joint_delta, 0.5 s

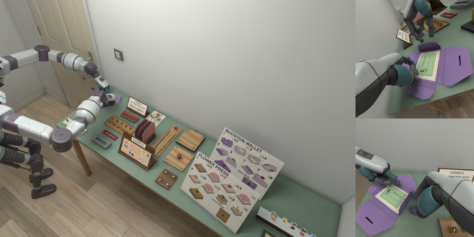R joints 100 46 -79 98 70 -51 51, 789 -86 60, -18 37 -91, 97 19 -12, 12, tips 22 35 154, 23 81 155, 9 54 93. L joints 101 43 -83 90 81 -46 -8, 812 102 11, 1 -2 -100, -60 80 -2, 0, tips 45 -96 117, 40 -136 149, 8 -50 80. Torso joints 406. Base. Camera 576 -1625 1466, 34 59 -73, 89 -46 4

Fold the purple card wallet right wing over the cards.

R460503510473558577456501t500500499i500501500m500500500 L502497496496498491501500t500499500i500505502m500500500
